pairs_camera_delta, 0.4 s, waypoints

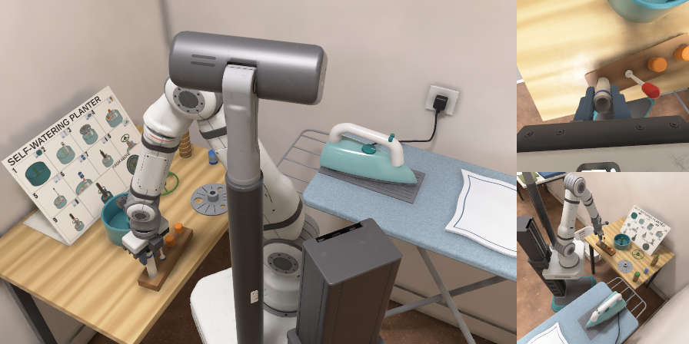R -283 216 1265, -12 66 74, 62 -54 58, 23. Base. Camera 1107, -1 -74 -67

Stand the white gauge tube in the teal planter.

position x=-6 y=-57 z=-39 grip=-23 | base forward=+0 left=+0 turn_left=+0.0
